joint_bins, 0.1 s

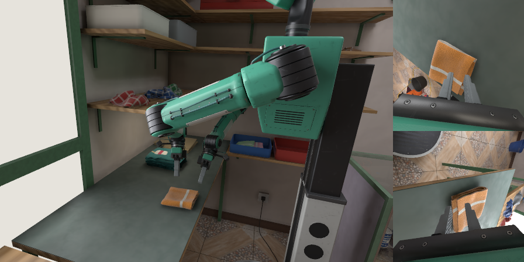R joints 45 45 -99 112 47 -27 64, 371 -54 864, 7 65 -75, -23 75 62, 27. L joints 66 0 -105 72 76 -97 -86, 481 -16 894, -18 44 -88, 22 -85 -47, 22. Torso joints 825. Base. Camera 125 858 1387, 28 -92 -28, -95 -31 5

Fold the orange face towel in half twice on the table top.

126 126 130 133 114 115 130 66 128 134 130 136 126 131 138 51 128 128 128 128
